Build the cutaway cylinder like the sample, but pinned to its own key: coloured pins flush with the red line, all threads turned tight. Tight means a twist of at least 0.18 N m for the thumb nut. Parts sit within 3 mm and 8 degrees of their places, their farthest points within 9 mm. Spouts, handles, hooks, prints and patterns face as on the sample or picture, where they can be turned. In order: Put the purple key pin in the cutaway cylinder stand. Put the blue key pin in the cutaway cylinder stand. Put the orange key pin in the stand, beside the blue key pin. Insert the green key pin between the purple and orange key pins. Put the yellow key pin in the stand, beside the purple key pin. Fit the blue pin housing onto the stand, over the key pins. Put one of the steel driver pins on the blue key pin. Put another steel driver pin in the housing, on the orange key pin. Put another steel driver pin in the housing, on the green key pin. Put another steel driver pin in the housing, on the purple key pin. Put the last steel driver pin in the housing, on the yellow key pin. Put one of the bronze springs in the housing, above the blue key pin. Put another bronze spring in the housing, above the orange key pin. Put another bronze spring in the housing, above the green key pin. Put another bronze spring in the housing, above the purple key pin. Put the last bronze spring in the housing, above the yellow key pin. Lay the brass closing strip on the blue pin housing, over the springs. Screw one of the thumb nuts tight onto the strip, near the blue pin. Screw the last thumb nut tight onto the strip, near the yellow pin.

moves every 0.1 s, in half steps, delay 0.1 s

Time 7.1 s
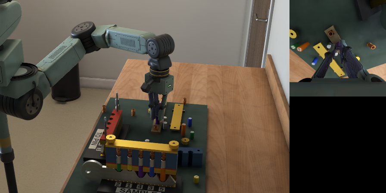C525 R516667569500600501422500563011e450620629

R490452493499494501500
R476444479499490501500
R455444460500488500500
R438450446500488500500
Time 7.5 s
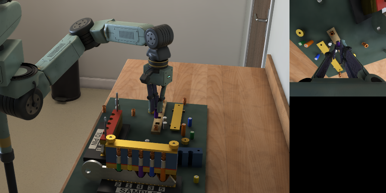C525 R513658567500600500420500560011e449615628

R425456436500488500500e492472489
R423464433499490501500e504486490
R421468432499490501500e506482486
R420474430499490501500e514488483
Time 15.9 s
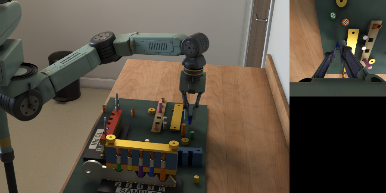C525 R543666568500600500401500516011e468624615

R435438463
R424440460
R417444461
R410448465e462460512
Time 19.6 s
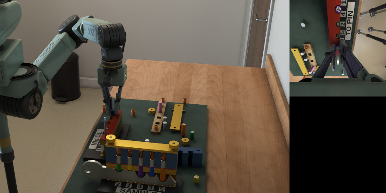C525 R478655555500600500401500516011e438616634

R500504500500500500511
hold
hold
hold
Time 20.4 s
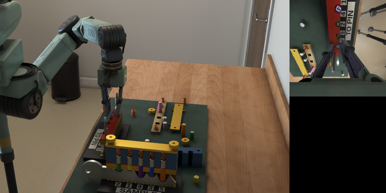C525 R478656555500600500401500516023e438616634

hold
hold
hold
R500488500
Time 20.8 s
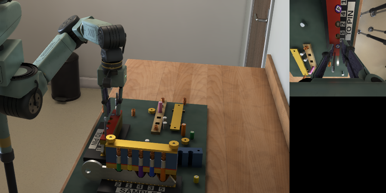C525 R478656555500600500401500516023e438616634

R503478497
R513474485
R527476470
R548480455
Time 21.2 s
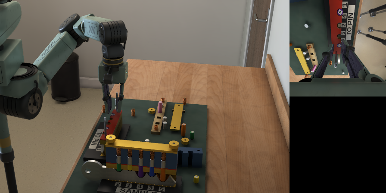C525 R480652553500600500401500516023e439614632

R565486447
R581494445
R592500451
R598504468
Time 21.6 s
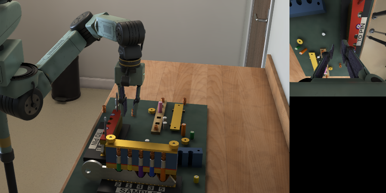C525 R494650543499600500401499516023e452609622

R603508482
R605514503
R603518519
R596520535
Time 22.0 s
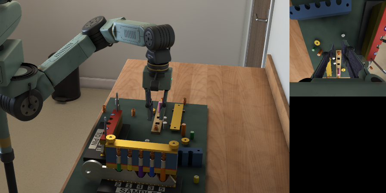C525 R513651540499600500401499516023e463610612

R589522542
R575524544
R559526543
R538526533
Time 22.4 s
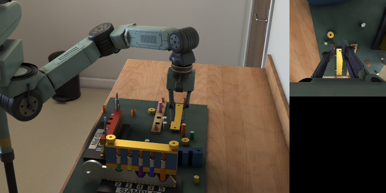C525 R532656548499600500401499516023e469615609

R522526523
R510520513
R503512509
hold
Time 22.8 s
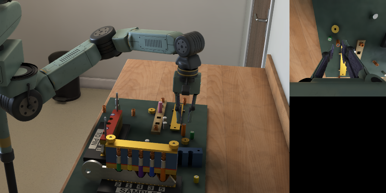C525 R537661552500600500401500516023e470618610

hold
hold
R500508500
R499516499
R500520500
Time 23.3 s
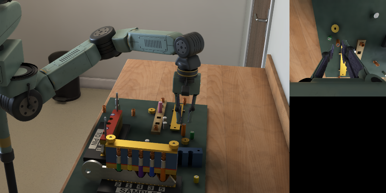C525 R537661553500600500401500516023e470619611

R500520500
R500516500
R500510500
R500504500
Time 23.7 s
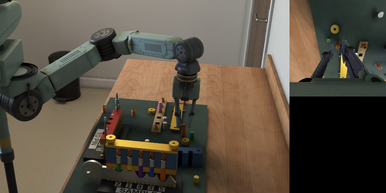C525 R537665553500600500401500516023e470621611

R500502500
R500502500500500500486
hold
hold
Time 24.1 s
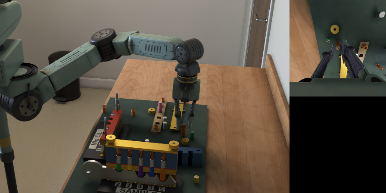C525 R537666553500600500401500516020e470621612

hold
hold
hold
R500496500500500500495
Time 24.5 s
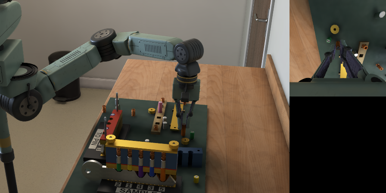C525 R537666553500600500401500516012e470621612

R500486500
R494472500
R477458497500500500504
R456448495
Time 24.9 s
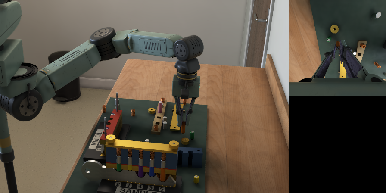C525 R536662553500600500401500516011e469620611

R431446495
R410446494e452460528
R401456491
R397460489
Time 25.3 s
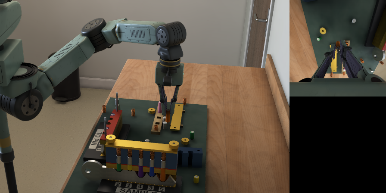C525 R523653552501600500401501516012e462613615

R395468491
R394472492
R393476491
R393480491
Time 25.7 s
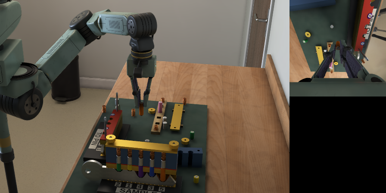C525 R498645550501600500401501516012e451608622

R404490491
R418498494
R442510495
R467516498
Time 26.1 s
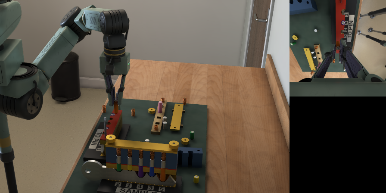C525 R480643548501600500401501516012e442606626

R487516499
R496512499
hold
hold
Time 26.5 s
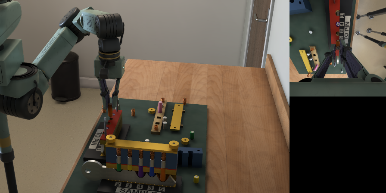C525 R477646548500600500401500516012e441607628

hold
R500504500
R501508501
R501510501
R500512500
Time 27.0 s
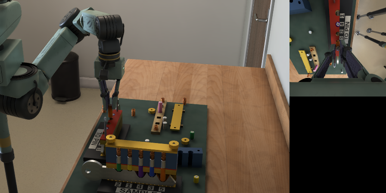C525 R477647548500600500401500516012e441608628

R500512500
R500512500
R500512500
R500512500e496496499
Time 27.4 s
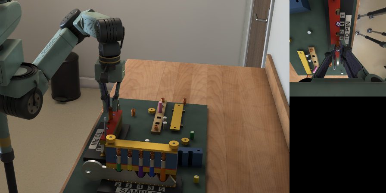C525 R477649548500600500401500516012e441609629

R500512500e496496499
R500510500e499502501
R500510500
R500512500
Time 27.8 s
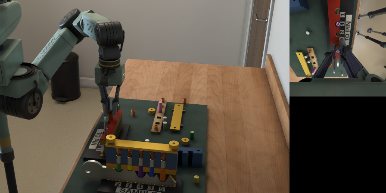C525 R477652548500600500401500516012e441609629

R500512500
R500512500
R500512500
R500512500
